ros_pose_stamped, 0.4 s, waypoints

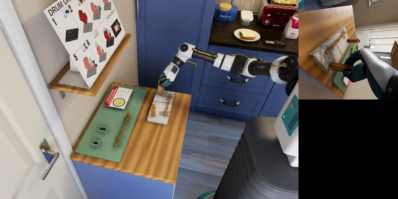R 504 -513 100, 63 -7 -77, 9 100 -2, 9, tips 16 33 124, 24 58 125, 7 56 125, -10 43 56, -22 42 51. Base. Camera 469 524 979, 7 -71 -70, -99 -10 0
pose: {position: {x: 0.5039, y: -0.5127, z: 0.0997}, orientation: {x: 0.039, y: 0.940, z: -0.022, w: 0.339}}
gripper: {position: 0.0088}
thumb: {thumb_x: 0.0161, thumb_y: 0.0331, thumb_z: 0.1239}
index: {index_x: 0.0240, index_y: 0.0576, index_z: 0.1247}
middle: {middle_x: 0.0068, middle_y: 0.0563, middle_z: 0.1251}
ring: {ring_x: -0.0099, ring_y: 0.0430, ring_z: 0.0557}
little: {little_x: -0.0217, little_y: 0.0416, little_z: 0.0509}
base: {forward: 0.0000, left: 0.0000, turn_left: 0.000}

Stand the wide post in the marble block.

pose: {position: {x: 0.5053, y: -0.5106, z: 0.0891}, orientation: {x: 0.037, y: 0.940, z: -0.025, w: 0.338}}
gripper: {position: 0.0000}
thumb: {thumb_x: 0.0173, thumb_y: 0.0503, thumb_z: 0.1175}
index: {index_x: 0.0225, index_y: 0.0502, index_z: 0.1221}
middle: {middle_x: 0.0058, middle_y: 0.0466, middle_z: 0.1203}
ring: {ring_x: -0.0100, ring_y: 0.0433, ring_z: 0.0555}
little: {little_x: -0.0214, little_y: 0.0416, little_z: 0.0509}
base: {forward: 0.0000, left: -0.0001, turn_left: 0.000}
